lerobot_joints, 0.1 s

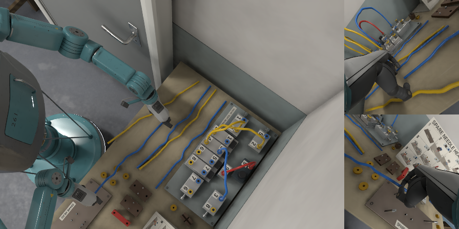R joints 55 62 -97 139 13 -98 121, 321 -277 77, 0 0 -100, 80 -59 0, 0, tips 18 42 105, 19 58 107, 6 45 63. L joints 52 7 -53 58 44 -51 -9, 581 17 36, 0 0 -100, -72 69 0, 35, tips 15 -12 111, 15 -82 112, 6 -44 74. Torso joints 360. Base. Camera 630 -332 1406, 0 26 -97, 100 -4 -1
{"right_j1.pos": 55.0, "right_j2.pos": 61.5, "right_j3.pos": -97.4, "right_j4.pos": 139.0, "right_j5.pos": 12.7, "right_j6.pos": -97.8, "right_j7.pos": 121.2, "right_grip.pos": 0, "right_thumb_x.pos": 17.5, "right_thumb_y.pos": 42.4, "right_thumb_z.pos": 105.1, "right_index_x.pos": 18.7, "right_index_y.pos": 57.9, "right_index_z.pos": 107.5, "right_middle_x.pos": 6.4, "right_middle_y.pos": 44.8, "right_middle_z.pos": 62.7, "left_j1.pos": 51.8, "left_j2.pos": 6.8, "left_j3.pos": -52.8, "left_j4.pos": 57.6, "left_j5.pos": 44.1, "left_j6.pos": -50.6, "left_j7.pos": -8.5, "left_grip.pos": 37, "left_thumb_x.pos": 15.4, "left_thumb_y.pos": -12.3, "left_thumb_z.pos": 110.6, "left_index_x.pos": 14.8, "left_index_y.pos": -81.7, "left_index_z.pos": 111.8, "left_middle_x.pos": 6.3, "left_middle_y.pos": -43.7, "left_middle_z.pos": 74.3, "t1.pos": 360.5, "forward.pos": 0.0, "left.pos": 0.0, "turn_left.pos": 0.0}

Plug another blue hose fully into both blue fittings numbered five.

{"right_j1.pos": 55.0, "right_j2.pos": 61.5, "right_j3.pos": -97.4, "right_j4.pos": 139.0, "right_j5.pos": 12.7, "right_j6.pos": -97.8, "right_j7.pos": 121.2, "right_grip.pos": 0, "right_thumb_x.pos": 22.8, "right_thumb_y.pos": 67.9, "right_thumb_z.pos": 83.7, "right_index_x.pos": 24.4, "right_index_y.pos": 31.9, "right_index_z.pos": 86.4, "right_middle_x.pos": 6.4, "right_middle_y.pos": 44.8, "right_middle_z.pos": 62.6, "left_j1.pos": 49.3, "left_j2.pos": 5.5, "left_j3.pos": -53.9, "left_j4.pos": 57.1, "left_j5.pos": 41.9, "left_j6.pos": -48.2, "left_j7.pos": -7.6, "left_grip.pos": 33, "left_thumb_x.pos": 15.4, "left_thumb_y.pos": -15.3, "left_thumb_z.pos": 109.1, "left_index_x.pos": 15.8, "left_index_y.pos": -78.7, "left_index_z.pos": 110.3, "left_middle_x.pos": 6.3, "left_middle_y.pos": -43.7, "left_middle_z.pos": 74.4, "t1.pos": 360.4, "forward.pos": 0.2, "left.pos": 0.0, "turn_left.pos": 0.0}
